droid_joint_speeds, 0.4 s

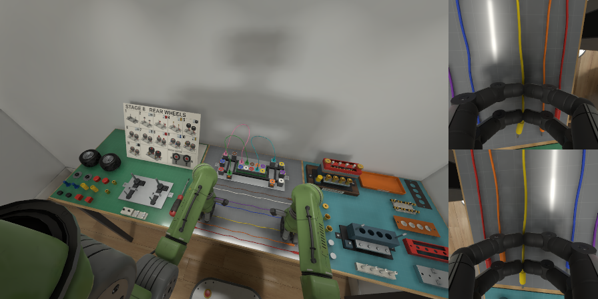R joints -2 -39 78 55 46 -128 49, 380 -185 873, -14 1 -99, 99 -3 -14, 0, tips 18 -6 133, 18 6 132, -18 6 131, -18 -9 131. L joints -8 -31 65 66 52 -136 56, 385 152 875, -14 1 -99, -99 6 14, 0, tips 18 5 133, 18 -6 133, -18 -7 133, -18 7 134. Torso joints 789. Base. Camera 109 16 1634, 65 14 -75, 21 -98 0

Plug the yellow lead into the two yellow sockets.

[0.17, 0.26, 0.35, -0.31, 0.42, -0.21, 0.25, 1.00, 0.000, 0.011, -0.013, 0.000, -0.025, -0.020, 0.000, -0.036, -0.021, 0.000, 0.035, -0.021, 0.14, 0.13, 0.54, -0.36, 0.49, -0.28, 0.35, 1.00, 0.000, -0.015, -0.015, 0.000, 0.030, -0.025, 0.000, 0.031, -0.024, 0.000, -0.032, -0.025, 0.000, 0.000, 0.000, 0.000]
